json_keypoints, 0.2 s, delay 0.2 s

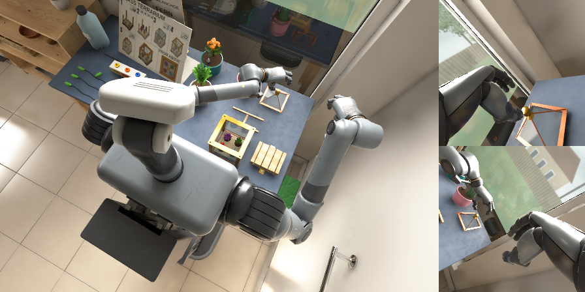R 544 -340 1174, 34 -8 -94, 80 54 24, 36, tips 16 20 123, 26 73 124, 6 74 124, -13 40 67. L 707 -115 986, 31 -28 -91, -66 62 -42, 54, tips 16 -12 123, 27 -82 124, 6 -82 125, -13 -40 66. Base. Camera -15 -147 1924, 31 14 -94, 47 -88 3
{"right": {"points": [503.8, -330.6, 1286.2, 521.5, -355.0, 1166.7, 566.8, -324.5, 1180.5], "thumb": [16.3, 20.5, 123.3], "index": [25.9, 73.1, 124.5], "middle": [5.6, 73.6, 124.3], "ring": [-13.1, 40.3, 66.5]}, "left": {"points": [669.2, -81.7, 1095.2, 682.7, -92.3, 970.8, 731.3, -138.2, 1001.8], "thumb": [16.3, -11.8, 123.3], "index": [26.8, -82.0, 124.5], "middle": [5.6, -82.0, 124.6], "ring": [-13.1, -40.4, 66.4]}, "base": [0.0, 0.0, 0.000]}

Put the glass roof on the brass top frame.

{"right": {"points": [503.3, -329.6, 1286.8, 521.1, -354.0, 1167.2, 566.4, -323.5, 1181.0], "thumb": [16.4, 19.7, 123.3], "index": [26.4, 73.1, 124.5], "ring": [-13.2, 40.6, 66.1]}, "left": {"points": [669.8, -79.9, 1092.8, 683.3, -91.3, 968.5, 732.0, -136.9, 999.8], "thumb": [16.4, -11.8, 123.4], "index": [26.5, -82.3, 124.4], "ring": [-13.2, -40.4, 66.5]}}
